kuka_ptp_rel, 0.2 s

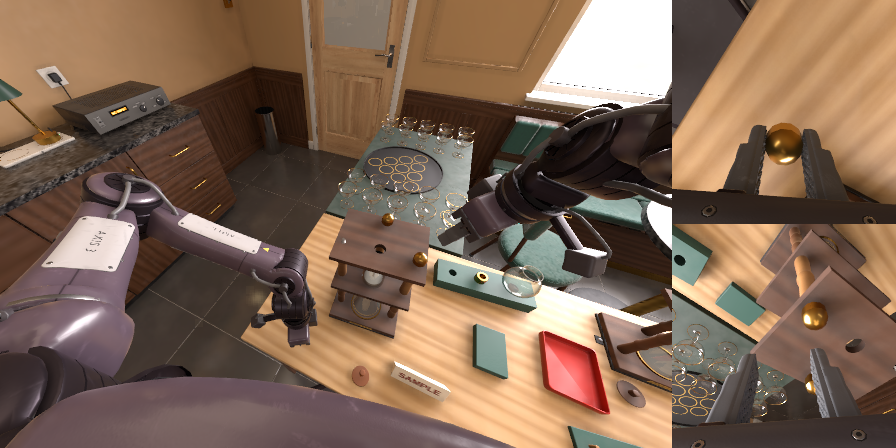R joints 147 53 -115 131 -69 25 136, 410 -145 439, 28 19 -94, -57 82 0, 40. L joints 82 38 -122 122 -60 -24 97, 294 141 78, 0 0 -100, 95 32 0, 26. Torso joints 777. Base. Head 11 49. Camera 132 15 745, 64 13 -76, 19 -98 0

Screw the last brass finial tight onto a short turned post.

R: PTP_REL {A1 0.03, A2 -0.04, A3 0.03, A4 -0.03, A5 -0.02, A6 0.05, A7 0.02}
L: PTP_REL {A1 5.00, A2 2.27, A3 4.93, A4 5.67, A5 -6.82, A6 4.98, A7 10.10}
L: GRIP(0.0)
